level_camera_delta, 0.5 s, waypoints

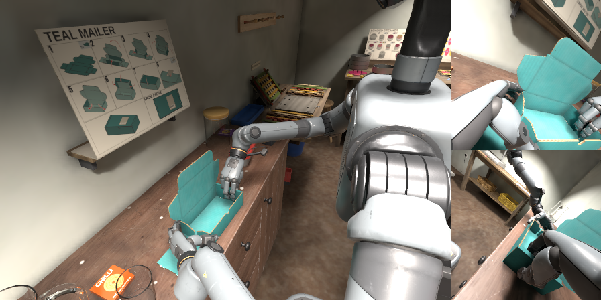R 6 594 709, -9 99 -14, -43 -17 -89, 5, tips 17 35 123, 24 57 125, 6 56 124, -14 43 55. L -108 587 539, 37 41 83, 91 3 -42, 96, tips 15 15 120, 30 -114 119, 6 -113 122, -19 -112 117. Base. Camera 626, -2 49 87, 100 4 0

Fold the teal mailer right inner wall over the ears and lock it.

R501502500499500497495t500508498i500496499m500496498r500499502 L499500500500500500500t499496501i500504501m502501500r500500501 B500500500
